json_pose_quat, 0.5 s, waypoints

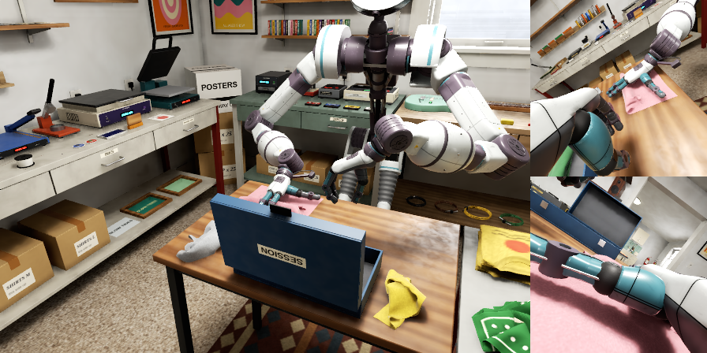R 623 -212 754, 44 0 -90, 90 -1 44, 119, tips 154 2 40, 37 177 120, 6 186 129. L 659 55 922, -1 0 -100, -17 99 0, 40, tips 22 -28 153, 30 -88 155, 6 -89 155. Base. Camera 1655 294 1456, -80 -42 -42, -45 89 -2
{"right": {"position": [0.623, -0.212, 0.754], "rotation": [0.158, 0.692, 0.686, 0.160], "gripper": 0.119, "thumb": [0.154, 0.002, 0.040], "index": [0.037, 0.177, 0.120], "middle": [0.006, 0.186, 0.129]}, "left": {"position": [0.659, 0.055, 0.922], "rotation": [0.004, 0.084, -0.996, -0.002], "gripper": 0.040, "thumb": [0.022, -0.028, 0.153], "index": [0.030, -0.088, 0.155], "middle": [0.006, -0.089, 0.155]}, "base": [0.000, 0.000, 0.000]}

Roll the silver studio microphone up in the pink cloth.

{"right": {"position": [0.605, -0.212, 0.753], "rotation": [0.161, 0.691, 0.686, 0.159], "thumb": [0.154, 0.001, 0.038], "index": [0.038, 0.181, 0.115], "middle": [0.006, 0.187, 0.129]}, "left": {"thumb": [0.022, -0.027, 0.153]}}
